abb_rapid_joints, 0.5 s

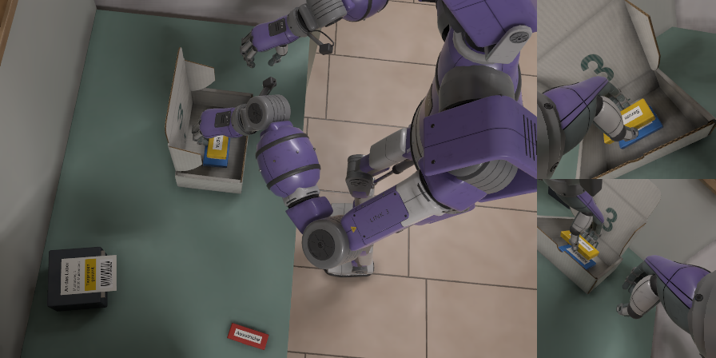R joints 11 40 -24 132 14 -69 33, 386 -163 114, 14 3 -99, 97 19 14, 31, tips 15 24 124, 21 70 125, 4 70 125, -13 70 121. L joints 51 23 -65 101 12 -77 66, 471 12 73, 2 -7 -100, -100 2 -2, 40, tips 16 -17 124, 21 -72 125, 4 -72 125, -13 -73 121. Torso joints 520. Base. Camera 383 585 1354, -3 -35 -94, -100 -8 6
T_ROB_R: MoveAbsJ [11.2,40.1,-23.8,131.7,13.7,-69.3,33.2], vmax, fine, tool0;
T_ROB_R: g_MoveTo 31.2;
T_ROB_R: Set_thumb [15.0,23.6,123.9];
T_ROB_R: Set_index [20.6,69.7,124.9];
T_ROB_R: Set_middle [3.8,69.9,125.0];
T_ROB_R: Set_ring [-12.9,70.2,121.2];
T_ROB_L: MoveAbsJ [51.1,23.4,-65.0,100.9,12.2,-76.6,66.0], vmax, fine, tool0;
T_ROB_L: g_MoveTo 40.3;
T_ROB_L: Set_thumb [15.7,-17.1,124.4];
T_ROB_L: Set_index [21.0,-72.2,125.5];
T_ROB_L: Set_middle [3.9,-72.5,125.1];
T_ROB_L: Set_ring [-12.7,-72.7,121.1];
Set_torso [519.7];
Set_base [0.0,0.0,0.0];

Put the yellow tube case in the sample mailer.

T_ROB_R: MoveAbsJ [11.2,40.1,-23.8,131.6,13.8,-69.2,33.2], vmax, fine, tool0;
T_ROB_R: Set_index [20.6,69.0,124.9];
T_ROB_R: Set_ring [-12.8,69.8,121.7];
T_ROB_L: MoveAbsJ [49.3,22.3,-65.9,95.1,11.1,-71.4,66.0], vmax, fine, tool0;
T_ROB_L: g_MoveTo 25.3;
T_ROB_L: Set_thumb [14.7,-32.0,121.4];
T_ROB_L: Set_index [20.7,-64.3,123.2];
T_ROB_L: Set_middle [4.1,-67.7,123.9];
T_ROB_L: Set_ring [-12.5,-72.0,121.4];
